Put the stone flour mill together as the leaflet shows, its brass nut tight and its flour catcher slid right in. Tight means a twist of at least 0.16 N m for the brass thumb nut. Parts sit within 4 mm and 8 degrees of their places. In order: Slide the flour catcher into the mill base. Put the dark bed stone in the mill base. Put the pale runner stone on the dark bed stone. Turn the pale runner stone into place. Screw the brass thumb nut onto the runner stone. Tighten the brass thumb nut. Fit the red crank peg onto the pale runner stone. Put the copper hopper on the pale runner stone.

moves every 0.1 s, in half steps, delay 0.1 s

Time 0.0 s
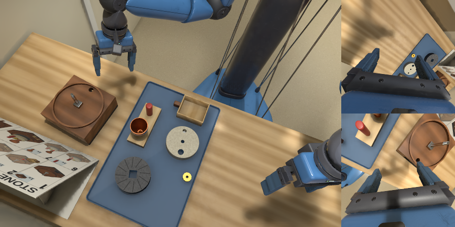C566 R463664360488595472408479466094e541633404 L569633267486597482402484492094e621609336

hold
R511500499501492502500
R525504496504480503494
R549508490506460503500
R573510484510438506493
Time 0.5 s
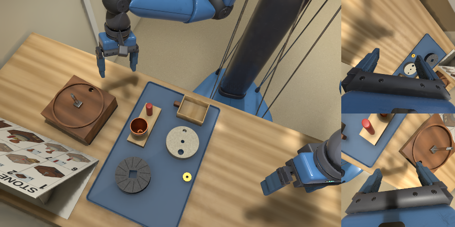C566 R467665359490596472413478455088e542633404 L568633267486597482402484492094e621609336

R594512477510420511500
R613516474509406509495
R620518475508398507500
R620518475505396506494
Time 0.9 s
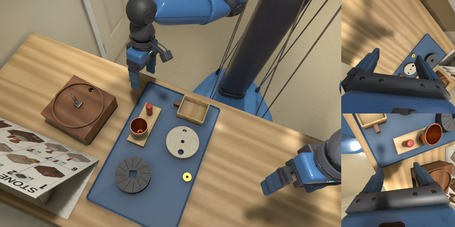C566 R489668354500597477460479411078e552634408 L569633267486597482402484492094e620609336

R622518474500396504500
R621518472497396504495
R621518472494396501500
R621516472491396500494
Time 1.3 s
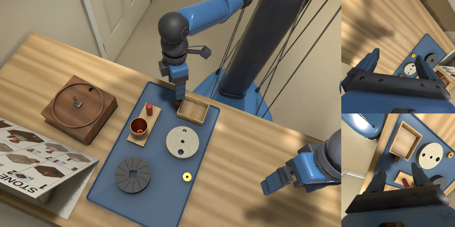C566 R516672348512598483538479410067e560633416 L569633267486597482402484492094e620609336

R621516472487396498500
R621516472485398497495
R624516473479398495500
R624516473478398493496
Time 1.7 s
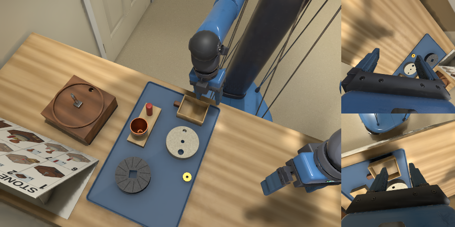C566 R547676341526596489593472476056e558633423 L569633267486597482402484492094e621609336

R613516474477406492500
R601514476477418492500
R577510482480436492500
R552504486486458494500
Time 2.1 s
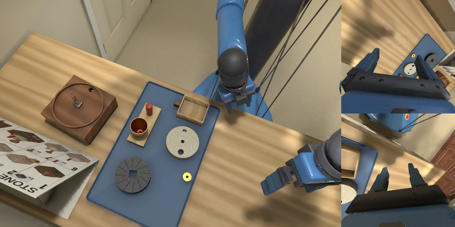C566 R567679337535593493589469535052e554633421 L569633267486597482402484492094e620609336

R529502491491478496500
R512500496496492497500
hold
hold
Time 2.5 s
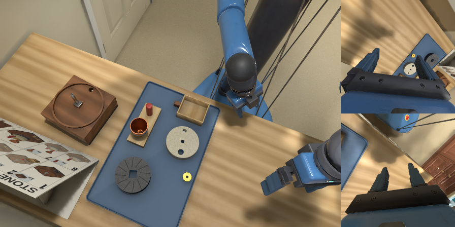C566 R572680336538592494581469550052e553633419 L569633267486597482402484492094e621609336

hold
B501496497
B503487488
B505475476
B507463466
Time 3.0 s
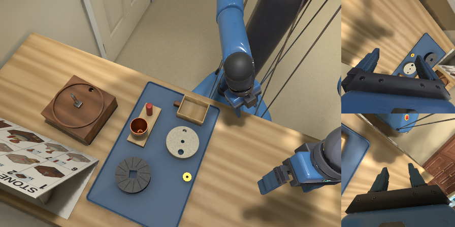C566 R567680337538592493583470547052e547633421 L563633268484597483402483495094e612609336

B509453457
B510445450
B511441446
B511440445
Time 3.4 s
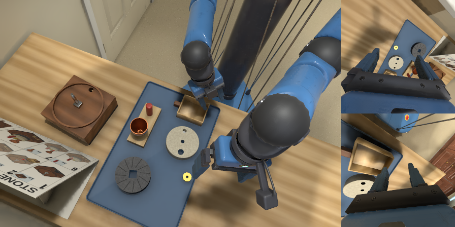C566 R538680343537592489588469537052e531633428 L525633275483597485402484507094e586609336

B510442446
B509447450
B508454456
B507462464
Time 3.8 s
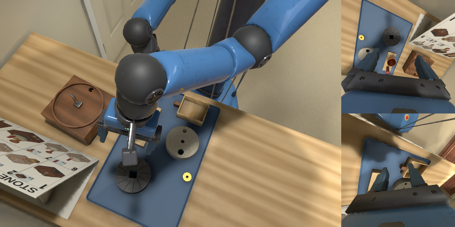C566 R500680358535592483592469522052e508633442 L476633293481597488404485523094e547609343

B506473475
B503486487
hold
hold
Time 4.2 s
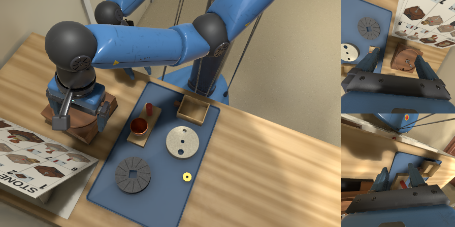C566 R482680368534592480594469514052e498633451 L452633306481598489406485531094e528609349

hold
hold
hold
L493500504
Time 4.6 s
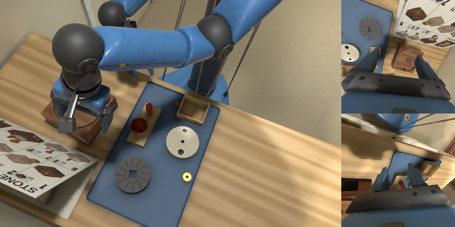C566 R485680367533592480594469514052e498633451 L455633304480597489406484530094e529609349

hold
hold
hold
hold
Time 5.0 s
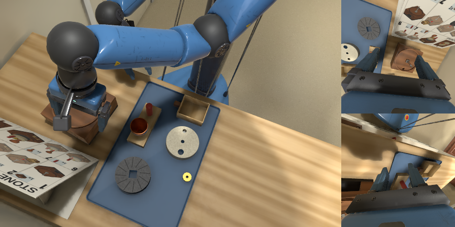C566 R483680367533592480594469514052e498633451 L454633305480597489406484531094e528609349

R511502492496490500497 L505502502504488503500
R523504483491476500494 L512504505506474503500
R541506471485460501500 L523506506511456508500
R560508459477444503489 L535510506515438512500
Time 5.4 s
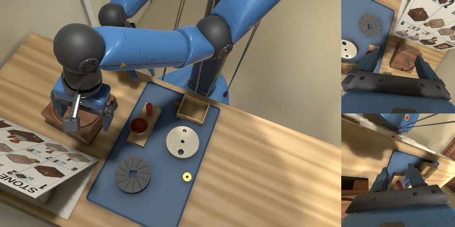C566 R487680365535592480592470524052e497633450 L456634305480597490404482521094e530610349

R579510447470430502500 L549514508519420515500
R590512439462422502496 L555514510524408515500
R583510443462426502500 L556516511528406515500
R568508453467438502500 L553516511529404516500
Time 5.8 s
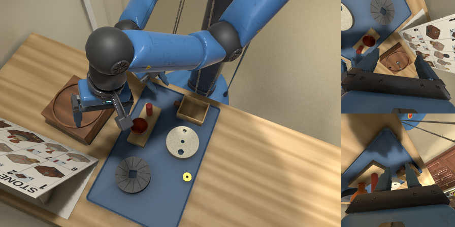C566 R503683354543588480568483571037e494634444 L466636307475596490412473461094e539617352

R548506466476456501500 L553516511531404515500
R530504480485472501500 L554516512533404515500
R516500492491486500500 L554514512533406515500
R505498497 L554514512534406514500
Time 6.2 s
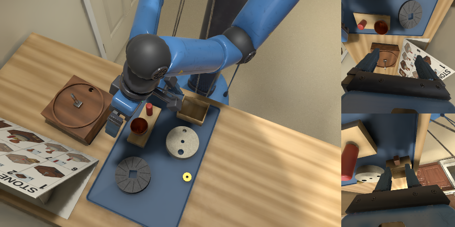C566 R515685346550585481537499593037e493634437 L479640310469595492475484405094e553626358

L555516510536406513500
L555516510537406514500
L553516511537406514500
L554516512539408513500
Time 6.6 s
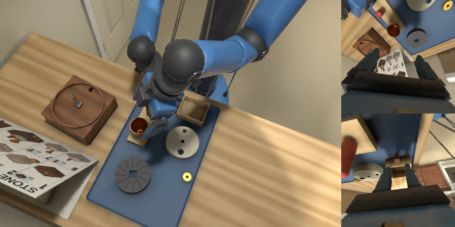C566 R515685346550584480537500593037e493634437 L492644312463593493545512412094e565630364

L554514512541408513500
L555514510542408512500
L555516510545410512500
L554516512545410512500
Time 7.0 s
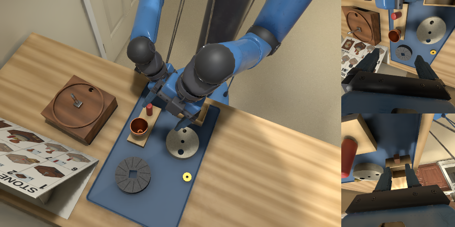C566 R515685346550584480537500593037e493634437 L504647315458591495587538470094e575633372

R500500500 L554516512546410510500
L555516510547412512500
L555514510547412512500
L554514512549412511500
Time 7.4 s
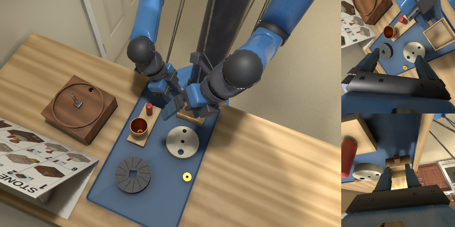C566 R515685346550584480537500593037e493634437 L514650317454589496582544537094e581634379

L554516512550414510500
L553516511552416509500
L546512510547426507500
L538510507539438506500
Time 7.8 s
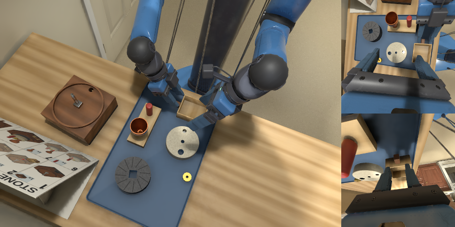C566 R515685346550584480537500593037e493634437 L528654320448586498527519595094e586633391

L528508506528456506500
L518506504517472502500
L508502503509486500500
hold
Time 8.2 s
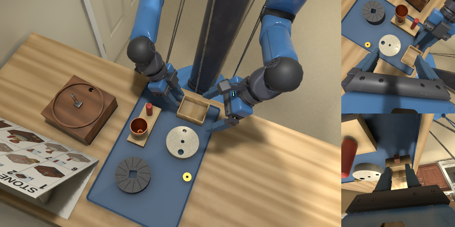C566 R515685346550584480537500593037e493634437 L533655321446584498497500600094e587633394

hold
hold
hold
R498508501500500500497 L500500500
R498518501500500500492
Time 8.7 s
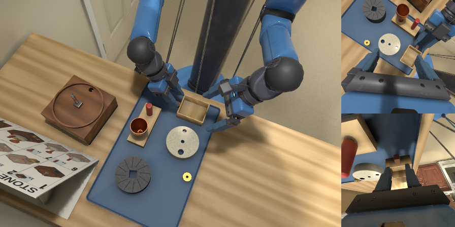C566 R515685346550584480537500593037e493634437 L533655321446584498496500600094e587633394

R499530503
R496536502500502500490
R496532502
R498520501500500500500
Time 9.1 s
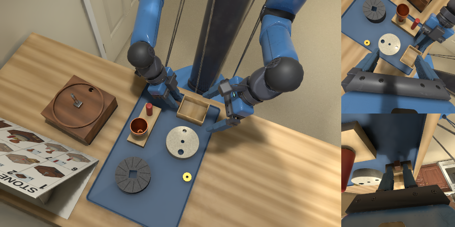C566 R514691346550584480537500593027e493634437 L533655321446584498496500600094e586633394

R499510503
hold
hold
R500498500500500500473
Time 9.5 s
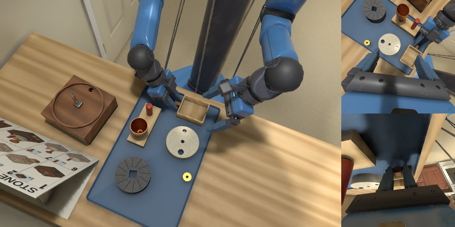C566 R514694347550584480537500593027e493634437 L533655321446584498496500600094e586633394

hold
hold
hold
hold
hold
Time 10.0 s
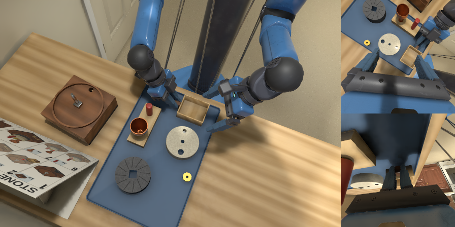C566 R514694347550584480537500593015e493634437 L533655321446584498496500600094e586633394

hold
R500492500
R500484500
R500476500
R500470500
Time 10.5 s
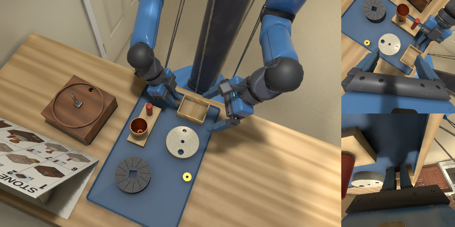C566 R514691346550584480537500593015e493634437 L533655321446584498496500600094e586633394

R500474500
R500482500
R500490500
hold
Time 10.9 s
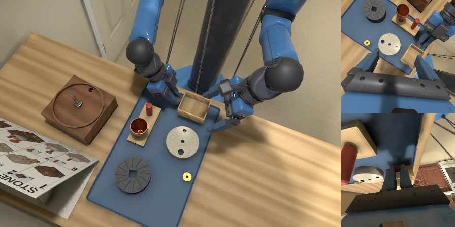C566 R514686346550584480537500593015e493634437 L533655321446584498496500600094e586633394

hold
hold
R498494513500508500500
R493490529500518500500
R484484551500532500500
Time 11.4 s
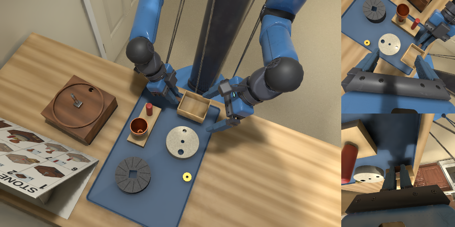C566 R513686348549585478541500591015e494634442 L533655321446584498496500600094e586633394

R476480567499544498500
R464482578499556498500
R453486582500564500500
R442496574501566502500
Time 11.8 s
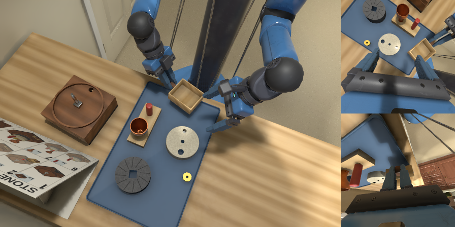C566 R508682361540584464567499574015e496632461 L533655321446584498496500600094e586633394

R433506562500566500500
R427512554500568500500
R422516550501568502500
R414516543501568502500
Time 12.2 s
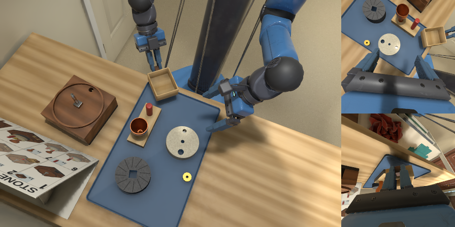C566 R494682376518584449595499531015e505624482 L533655321446584498496500600094e586633394

R408518535500568500500
R404520524500564500500
R405522512503560501500
R417520501503550501500
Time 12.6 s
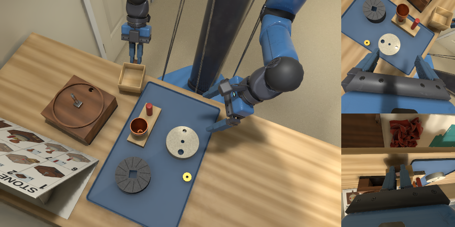C566 R474686384491584447598498481015e516620484 L533655321446584498496500600094e586633394

R434518494501536502500
R457514491500522500500
R477508490500510500500
R490504494
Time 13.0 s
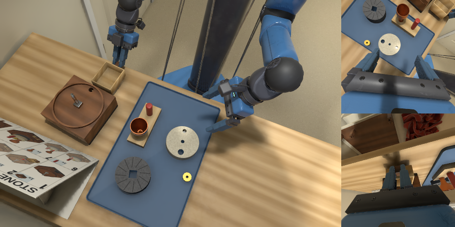C566 R459690383476585453588498453015e516624476 L533655321446584498496500600094e586633394

hold
hold
R499498498
R497500495499500503500
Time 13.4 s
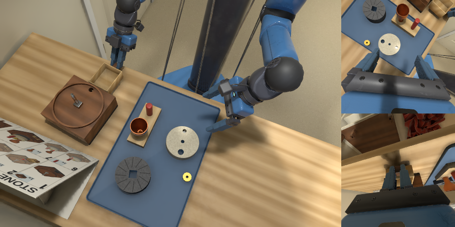C566 R458691382476585453588499452015e516624475 L533655321446584498496500600094e586633394

R495500491
R495500491499500503500
R495500491
R494500489
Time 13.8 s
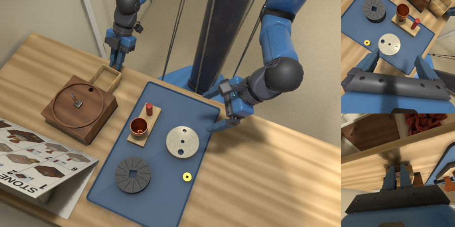C566 R457691381474584453588500452015e514625475 L533655321446584498496500600094e586633394

R494500489
R495500491
R496498493
hold
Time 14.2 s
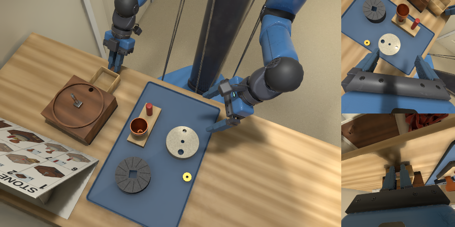C566 R456691378474584453588500452015e513626473 L533655321446584498496500600094e586633394

hold
hold
R496500493
R491500482
R484500470
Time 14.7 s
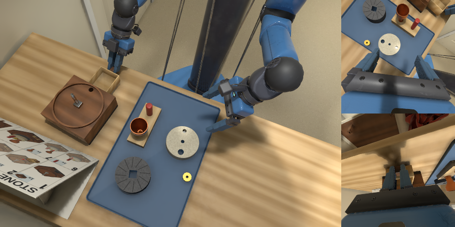C566 R456691378474584453588500452015e512626472 L533655321446584498496500600094e586633394

R478500462
R474498455
R473500453
R476498454
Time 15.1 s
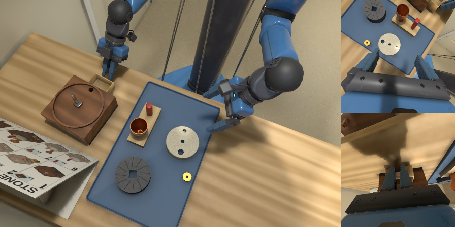C566 R450691368474584453588500452015e506631462 L533655321446584498496500600094e586633394

R479498461
R485500472
R489498479
R493498486
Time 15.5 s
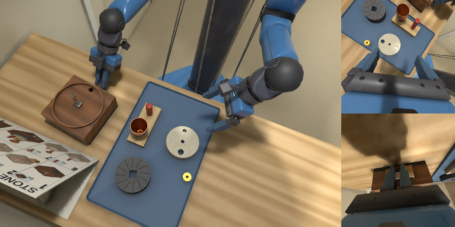C566 R446691361474584453588500452015e502632457 L533655321446584498496500600094e586633394

R496500493500500500517
hold
hold
hold
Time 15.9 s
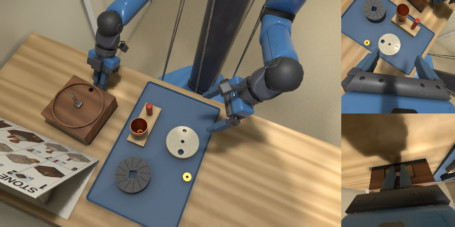C566 R445691359474584453588500452016e501633455 L533655321446584498496500600094e586633394

hold
hold
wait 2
R503492505500502500500 L493506490
R506484508499504498503 L481514481499504498497
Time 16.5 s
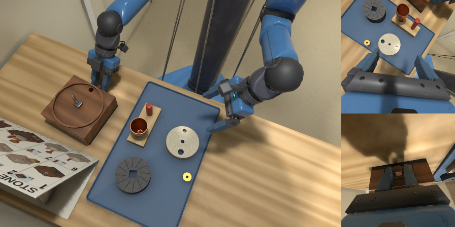C566 R445691359474584453588500452032e502632455 L533656321446584498496500600094e586633393

R513472502498508492500 L467522468500508496500
R519458490498518483508 L455532454500510496494
R523442467494532471500 L441542439499512494500
R527430445493544461515 L430548428498514492500
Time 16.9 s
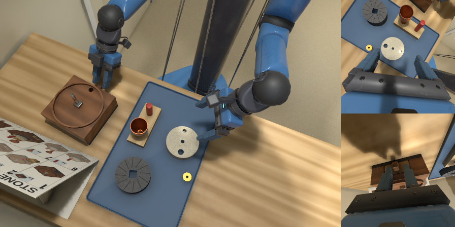C566 R448685359476585454584494446032e501632456 L526660314448586501501500600088e584634385

R530426423494554451500 L427550426499514494500
R530426407496562446509 L426550424499514494495
R532438397499568442500 L428550423497514495500
R534452394500574439509 L430548426497514495500
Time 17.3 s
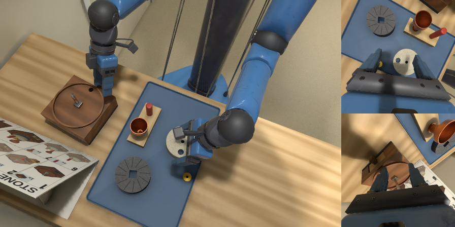C566 R455669343488589457549467419056e493634440 L510672298454588506513500599083e574632364

R537468390504578439500 L438542438499512494500
R538484387510580438508 L451534449500510496497
R539498389513580439500 L464524462498508496500
R537512395515576442505 L478514475
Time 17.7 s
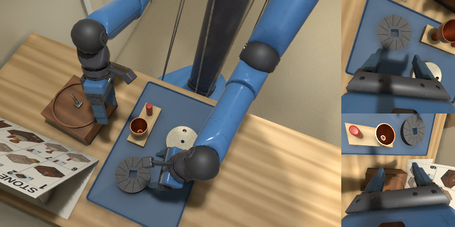C566 R463662319507592462478464409073e484629414 L496682284458590510522499597080e562624346

R530536412516564453500 L492506489498502501500
R524556433514550463500
R515572456510534477500
R508576476504520486500
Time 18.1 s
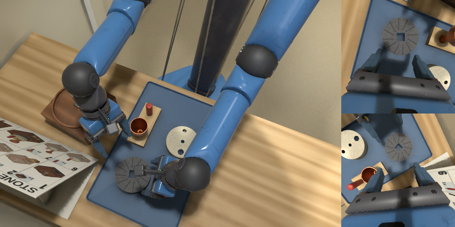C566 R470669299523591467429493430078e479620395 L493684280459591511525500597080e559622342

R503562489501510493500
R502544495501506497500
R501522497
L500500500
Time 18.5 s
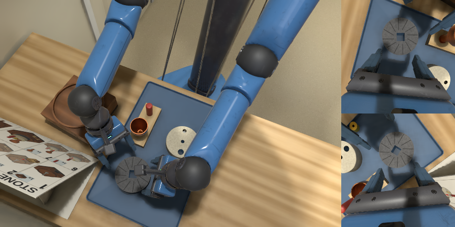C566 R471683295526591467421500438078e478616390 L493684280459591510525500597080e559622342

hold
hold
hold
hold
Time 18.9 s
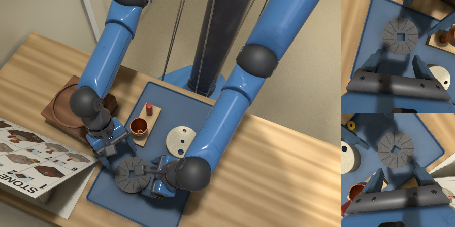C566 R471684295526591467421500438078e478616390 L493684280459590510525500597080e559622342

R498500501
L498498501
R498500501
hold
hold
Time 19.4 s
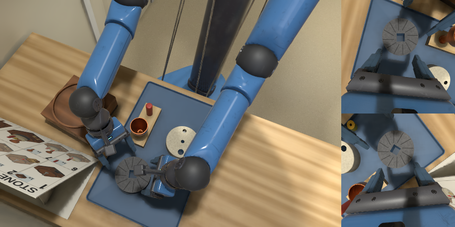C566 R471684295526591467421500438078e478616390 L493684280459591510525500597080e559622342

hold
R500508500 L500510500
R503520501 L500520500
R503532501 L500532500
R502540499 L500540500
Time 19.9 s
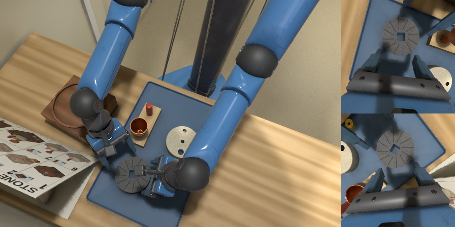C566 R471686295526591467421500438078e478616389 L493686280459590510525500597080e559621342

R500536500 L501536502
R502524499 L501524502
R504510495 L495512503
R509502491 L487502505
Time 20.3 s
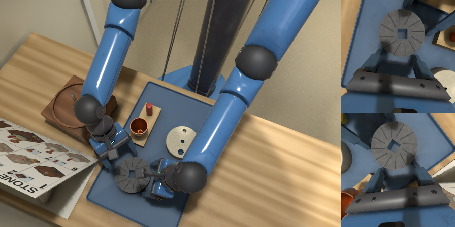C566 R471694295526591467421500438078e477613387 L493694280459590511525500597080e558620340

R513498491499498498500 L486498507501502502500
R514498493498498496500 L485498510502504504500
R519498490495496496500 L482498514503506505500
R523498488495494496496 L480498517505506504494
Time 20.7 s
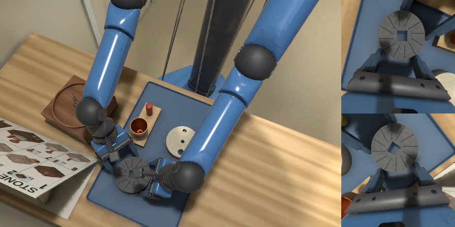C566 R472694294526591467421500439079e477612385 L492694281459590510525500597081e557620340

R524496490 L478498518
R524496490497492495494 L480498517503508505491
hold
hold
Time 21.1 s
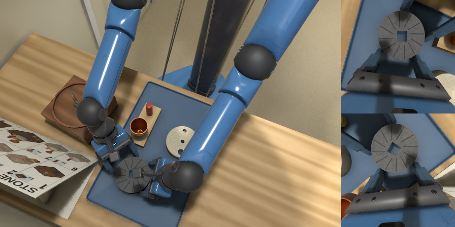C566 R472694293526590466421500439080e477612385 L492694281459591511524500597081e557620340

R524488490 L478492518
R524478490 L477482517
R525466487 L479470516502508508504
R526458489493492495500 L480462517
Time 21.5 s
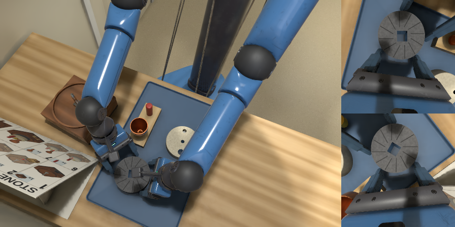C566 R472692293526591467421501439080e477613386 L491692281459591511524500597081e557620340

R526454489 L480460517504508507500
R526456489 L478460518
R525464487 L478468518
R525474487 L477478517
